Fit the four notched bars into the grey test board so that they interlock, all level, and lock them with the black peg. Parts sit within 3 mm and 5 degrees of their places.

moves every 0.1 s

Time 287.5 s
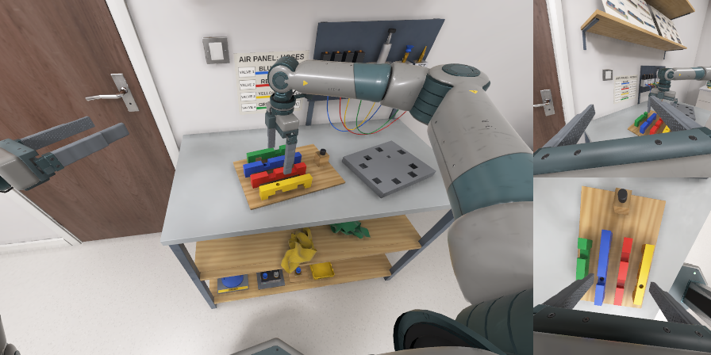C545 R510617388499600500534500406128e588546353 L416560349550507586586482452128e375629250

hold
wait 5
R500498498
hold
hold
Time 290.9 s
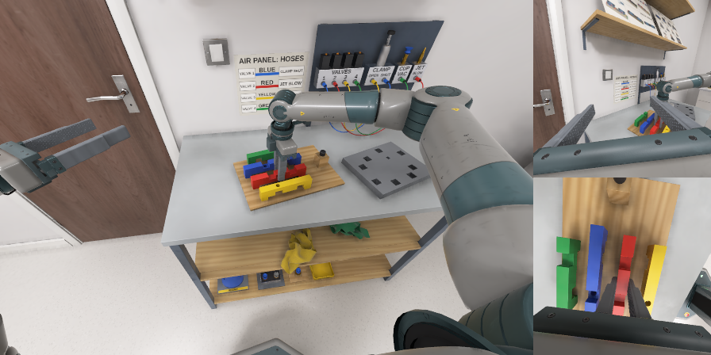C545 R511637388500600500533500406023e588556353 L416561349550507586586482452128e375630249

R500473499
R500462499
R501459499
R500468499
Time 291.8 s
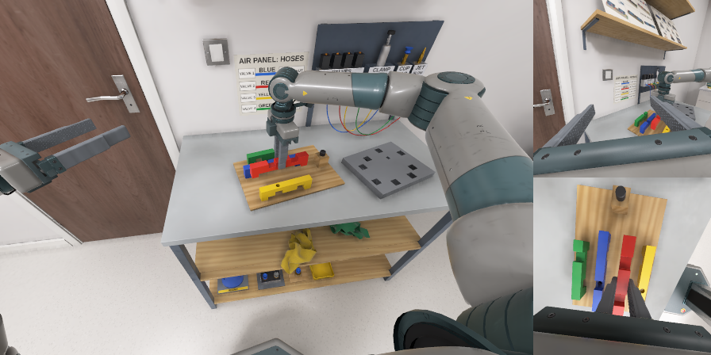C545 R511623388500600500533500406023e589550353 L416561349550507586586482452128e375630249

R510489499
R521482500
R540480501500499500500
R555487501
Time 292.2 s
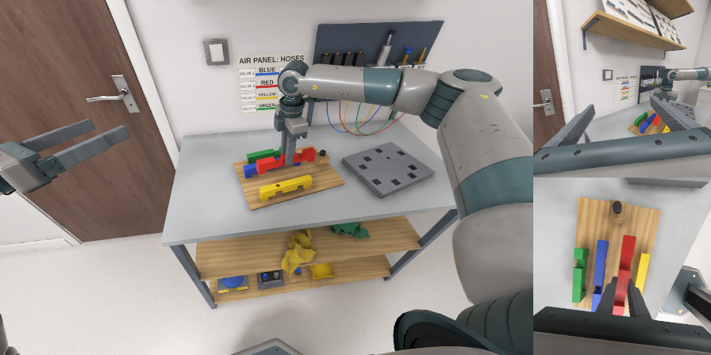C545 R519618388500600500534500406023e594548351 L416561349550507586586482452128e375630249

R565493501500498500500
R569497501
R570498501500498500500
R570499501
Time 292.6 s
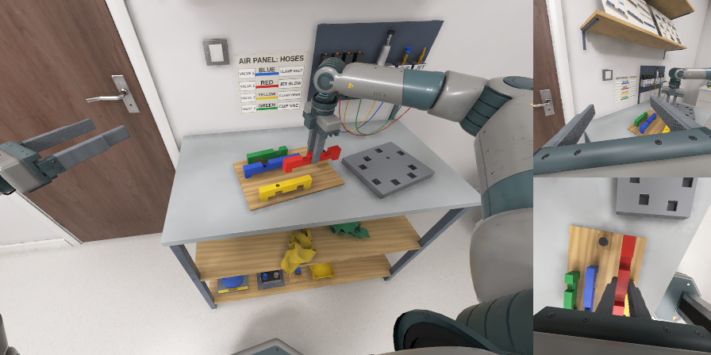C545 R538617389499600500536501407023e611548343 L416561349550507586586482452128e375630249

R570499501500498499500e544500470
R570499501500498499500e540499470
R570498501e538498469
R570498501500498500500
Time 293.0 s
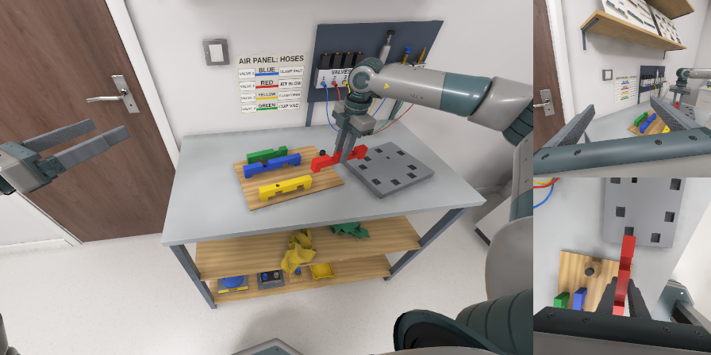C545 R564617390500600500538500407023e625548333 L416561349550507586586482452128e375630249

R570499501
R570499501500498500500
R570499501
R570498501500498499500
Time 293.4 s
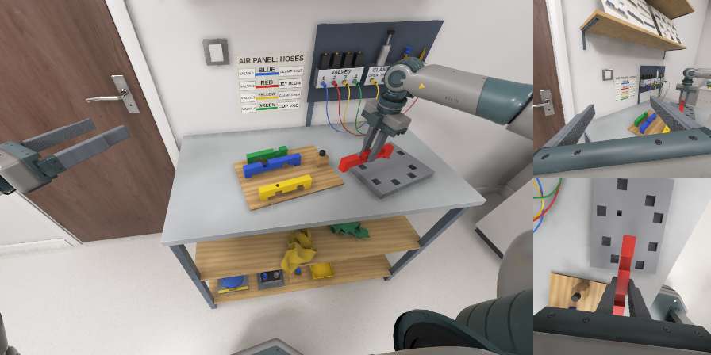C545 R587617391499600500540500408023e636549322 L416561349550507586586482452128e375630249

R570499501
R569501501500498499500
R563508500
R554516500
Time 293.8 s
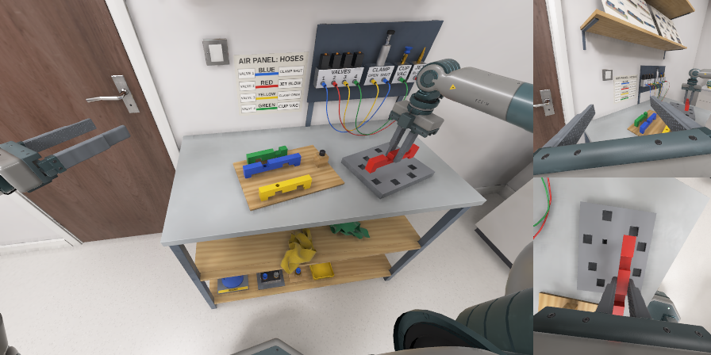C545 R609619391499600500542500409023e643551314 L416561349550507586586482452128e375630249

R539523500
R524526500
R511522500
R503515499
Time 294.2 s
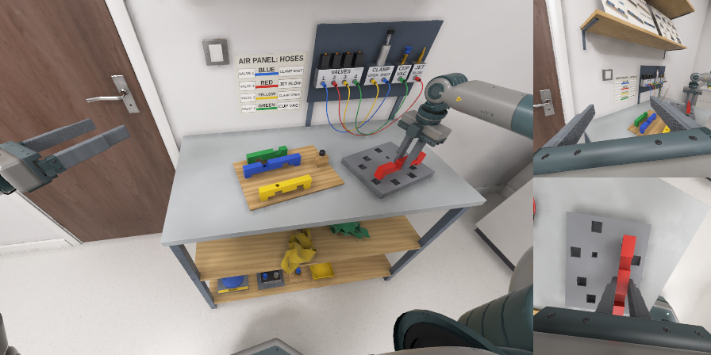C545 R617628392500600500542500409023e644553311 L416561349550507586586482452128e374630249

R500508499
R499504498
R499502498
hold
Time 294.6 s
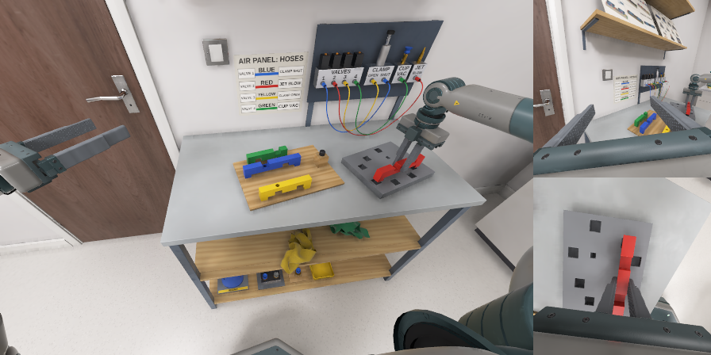C545 R617630392500600500542500409023e645553311 L416561349550507586586482452128e375630249

R499500499
hold
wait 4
R499497499
R498497499e499497502
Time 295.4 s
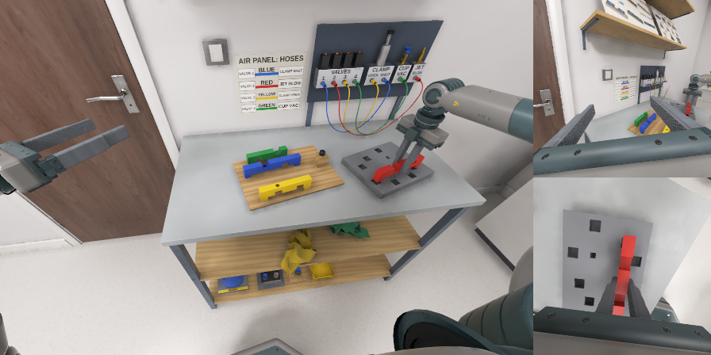C545 R617630392500600500542500409023e645554311 L416561349550507586586482452128e375630249

Re499496502
hold
hold
hold
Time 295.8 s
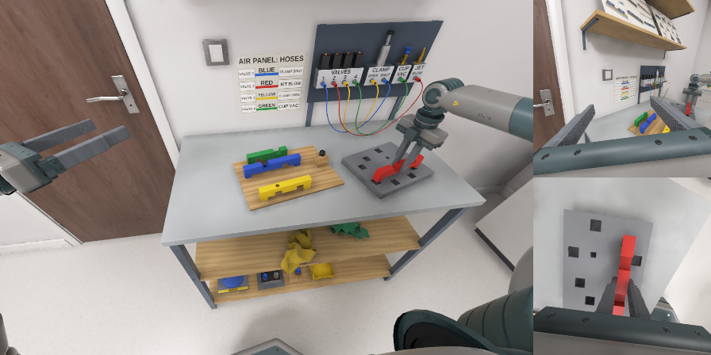C545 R617630392500600500542500409023e644553311 L416562349550507586586482452128e375630249

hold
R500499499
R500500499501499500500
R500502499
R500504499
R500505499
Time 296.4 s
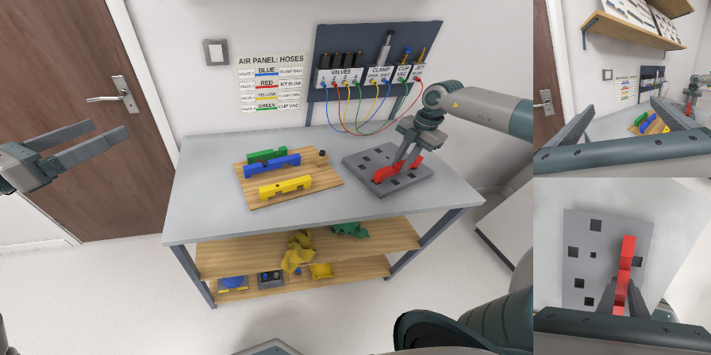C545 R617631392500600501542501409023e645553311 L416562349550507586586482452128e375630249

R500506499
R499506499
R499506499
R499506499
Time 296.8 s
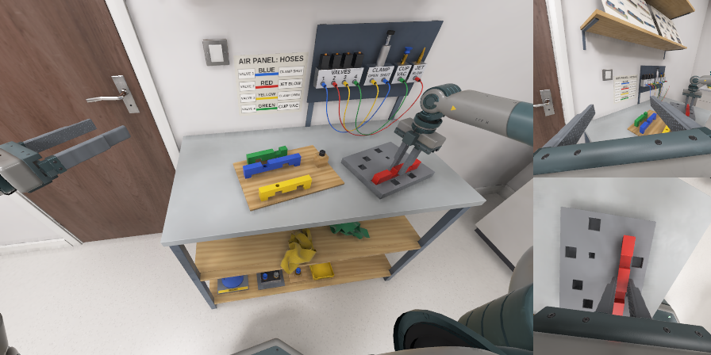C545 R617634392500600501542501409023e645554311 L416562349550507586586482452128e375630249

R500506499
R500506499
R500504499
R499502499
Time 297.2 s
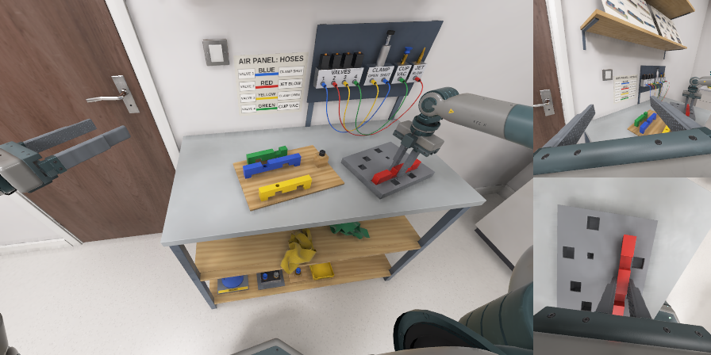C545 R617636392500600501542501409023e644554311 L416562349550507586586482452128e375630249

hold
hold
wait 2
R500499499500500500515
hold
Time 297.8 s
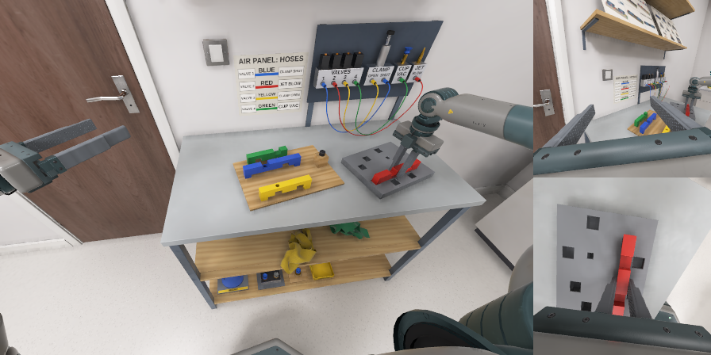C545 R617636392500600501542501409037e644554312 L416562349550507586586482452128e375630249

hold
hold
R499492498
R499480498500500499500
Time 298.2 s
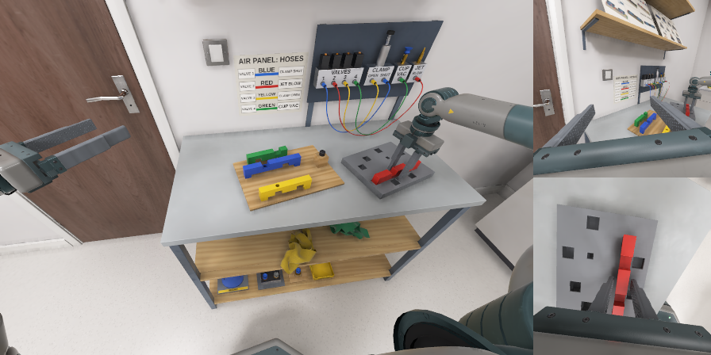C545 R617635392500600500542500409038e644554311 L416562349550507586586482452128e375630249

R496466499
R489455501500500498500
R476455504500500497500
R459462508501501496500
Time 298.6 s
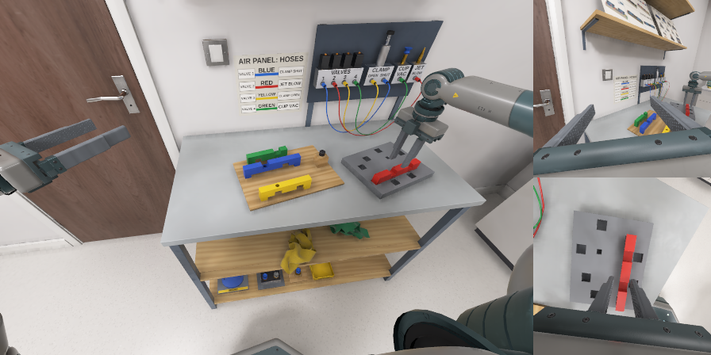C545 R613622393502600501542500409038e644552312 L416561349550507586586482452128e375630249

R446475510502501494500
R438486512502502493500e471492535
R435493513502502493500e465491540
R433496514503502493500
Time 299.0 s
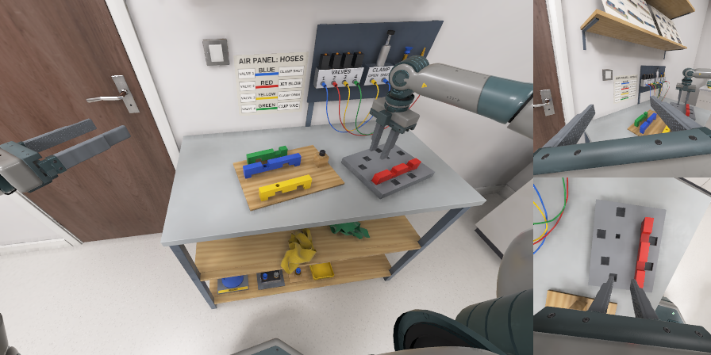C545 R593618397510600503540499409038e636549322 L416561349550507586586482452128e375630249

R433498513503501493500
R433498513503501493500
R433498512503501493500
R432498513503502493500
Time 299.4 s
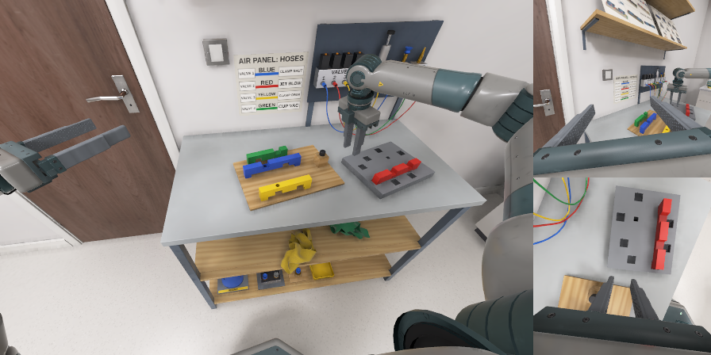C545 R571617402518598506539499408038e622547335 L416561349550507586586482452128e375630249

R432498513503502493503
R432498513503502493500
R433498513503501493500
R433498513504501492500e429495531
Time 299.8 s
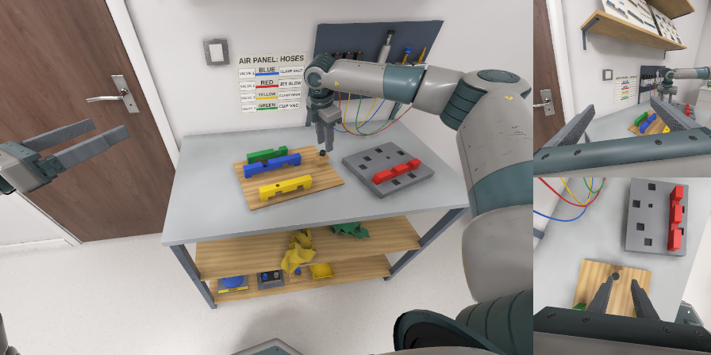C545 R549617406526596508537498407041e602547348 L416561349550507586586482452128e375630249

R433498513504501493500
R433498513504502493500
R433498513504502493500
R433499513504501493500
